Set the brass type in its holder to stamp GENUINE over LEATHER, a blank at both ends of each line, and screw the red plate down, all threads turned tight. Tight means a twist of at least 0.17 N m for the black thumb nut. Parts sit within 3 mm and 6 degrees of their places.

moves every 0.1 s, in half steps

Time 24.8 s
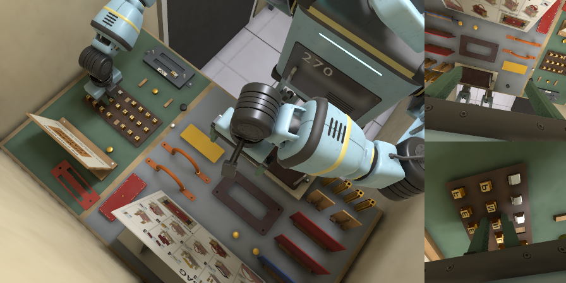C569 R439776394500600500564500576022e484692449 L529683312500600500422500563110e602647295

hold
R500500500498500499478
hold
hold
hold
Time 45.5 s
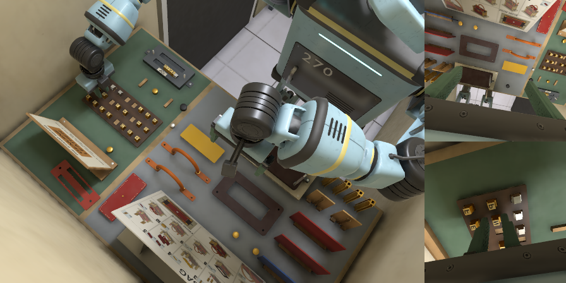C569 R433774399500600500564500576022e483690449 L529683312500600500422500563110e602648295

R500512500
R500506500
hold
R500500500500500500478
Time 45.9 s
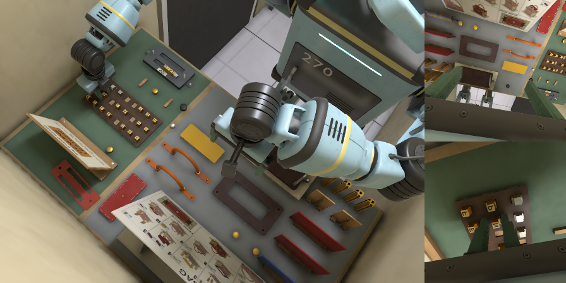C569 R433775399500600500564500576022e483691449 L529683312500600500422500563110e602647295

hold
hold
hold
R500498500
R500484500
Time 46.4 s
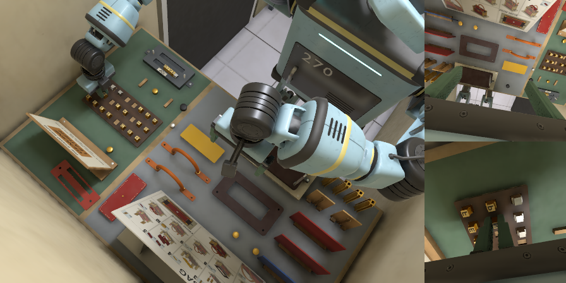C569 R433775399500600500564500576010e483691449 L529683312500600500422500563110e602648295

R501468502
R514462510
R532464519
R554476536503500497500
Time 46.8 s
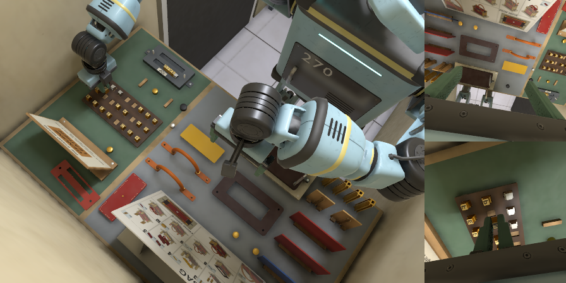C569 R436768401500600500565500576010e484687455 L529683312500600500422500563110e602648295

R577492551505500495500
R588500556505500495500
R590500557504500495500
R590500557504500495500
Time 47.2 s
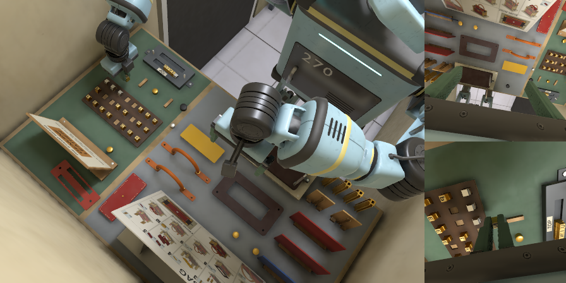C569 R454766413502600504564496576010e490680470 L529683312500600500422500563110e602648295

R589500559504500495500
R589500559505500495500
R584502555505500495500
R567504542
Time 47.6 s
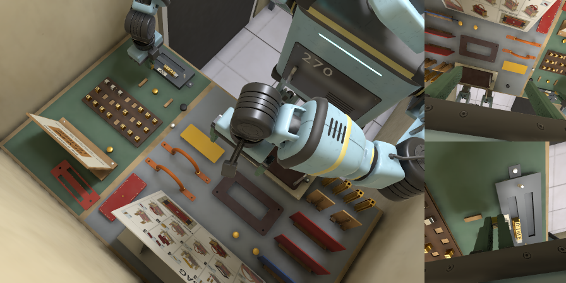C569 R474766425505600507564491576010e497671481 L529683312500600500422500563110e602648295

R548508530503500497500
R526518518
R509522507
R502516501
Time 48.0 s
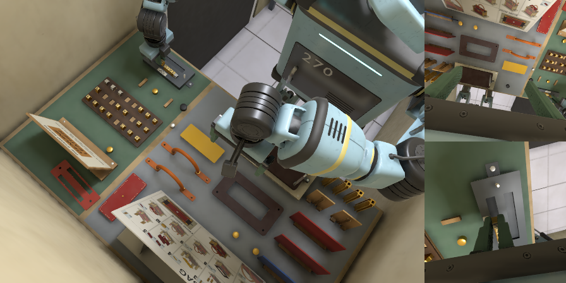C569 R480769429507599508564490576010e499669483 L529683312500600500422500563110e602648295

hold
R500500500
hold
R500500500
R501504498
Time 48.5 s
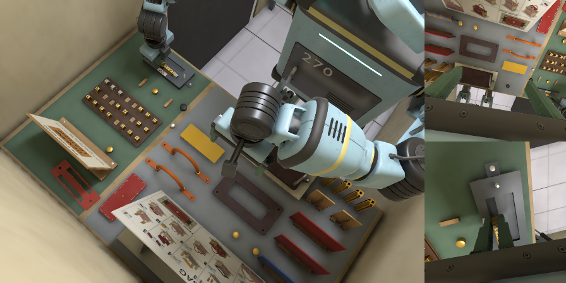C569 R481770430507599508564490576010e499669483 L529683312500600500422500563110e602647295

R502508499
R502508499
R501506498
R497504497
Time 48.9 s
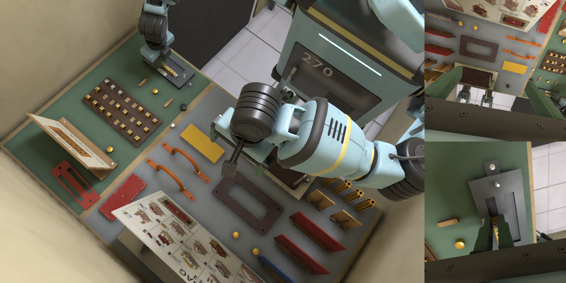C569 R481772429507599508564490576010e498670482 L529683312500600500422500563110e602647295

R497504497
R498504499495500505500
R500506500491500508500
R502504501489500509500
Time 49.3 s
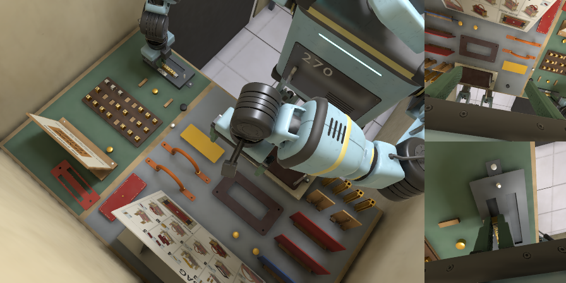C569 R481773429504600505564494576010e499670483 L530683312500600500422500563110e602647295

R504504501490500507500e513492514
R502500501495500505500
hold
hold
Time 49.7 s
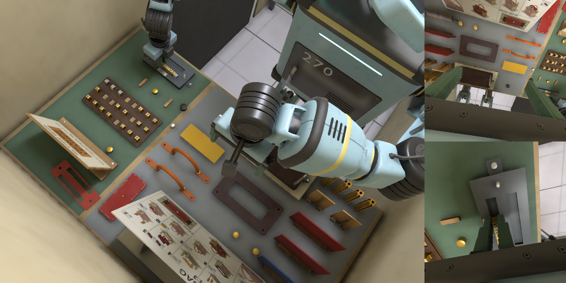C569 R481773429500600500564500577010e500668485 L529683312500600500422500563110e602647295

hold
R500500500500500500512
hold
hold
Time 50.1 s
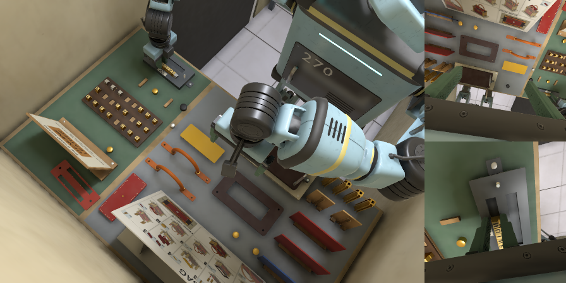C569 R481773429500600500564500577022e500668485 L529683312500600500422500563110e602647295

hold
R500498500
R500486500
R497474497
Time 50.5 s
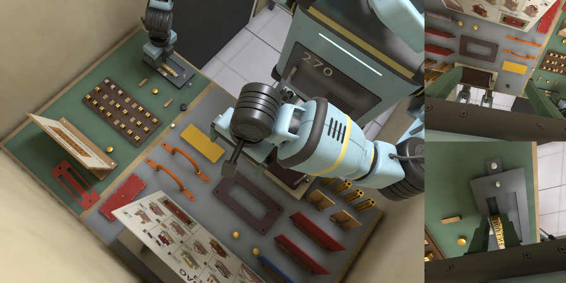C569 R481771429500600500564500577022e501668485 L529683312500600500422500563110e602647295

R483474481
R466482459
R449490440
R437496430
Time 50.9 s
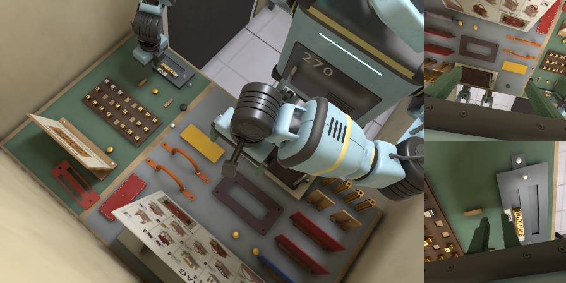C569 R472768419500600500564500577022e497671482 L529683312500600500422500563110e602647295

R435500428
R436500426
R436498426
R436498426
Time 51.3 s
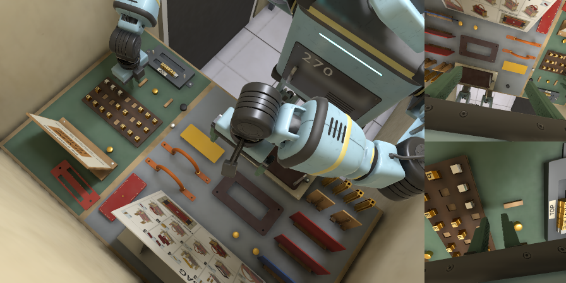C569 R458768402500600500564500577022e489682468 L529683312500600500422500563110e602647295

R435498428e471530427
R435500428498500499500e473526420
R437498428
R444502434
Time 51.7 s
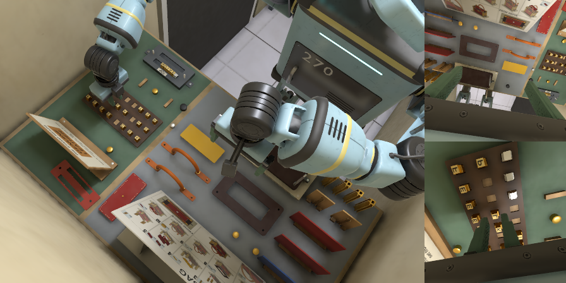C569 R444768387501600500564500576022e483688451 L529683312500600500422500563110e602647295

R456508450
R469512468
R484518485
R495522495
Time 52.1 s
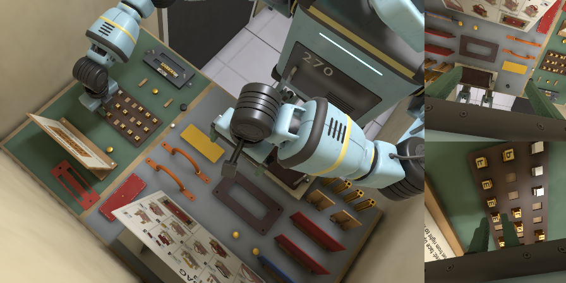C569 R438771380500600500564500576022e482692439 L529683312500600500422500563110e602647295

R500516500
R499506502
hold
hold
R500508500
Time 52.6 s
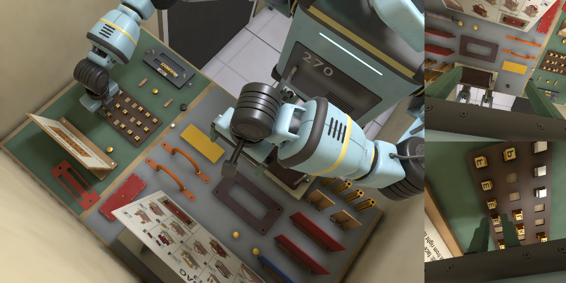C569 R438772380500600500564500577022e482693439 L529683312500600500422500563110e602647295

R500514500
R500516500
R498512499
hold
